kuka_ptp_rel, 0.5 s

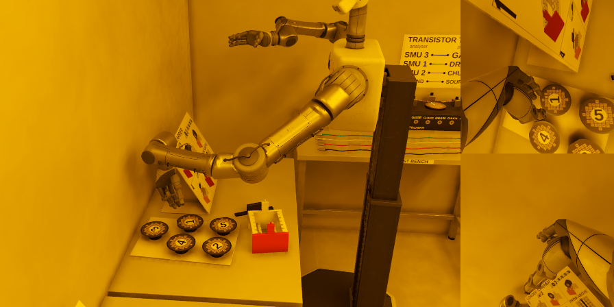R joints -8 90 22 131 -115 15 -61, 503 -245 1419, 37 93 -8, 93 -37 4, 104, tips 9 -10 133, 25 112 135, 7 113 135, -11 113 131. L joints 44 42 -27 60 -126 92 153, 632 352 966, -49 34 -80, -63 50 59, 31, tips 15 -27 135, 26 -74 135, 7 -74 135, -11 -43 72. Torso joints 890. Base. Camera 155 1704 1859, 19 -88 -44, -98 -20 -1

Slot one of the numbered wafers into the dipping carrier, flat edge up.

R: PTP_REL {A1 -0.07, A2 0.08, A3 0.10, A4 -0.03, A5 0.10, A6 -0.04, A7 -0.01}
L: PTP_REL {A1 -0.01, A2 -2.19, A3 -0.18, A4 -1.78, A5 -2.19, A6 -2.47, A7 4.66}
L: GRIP(31.2)
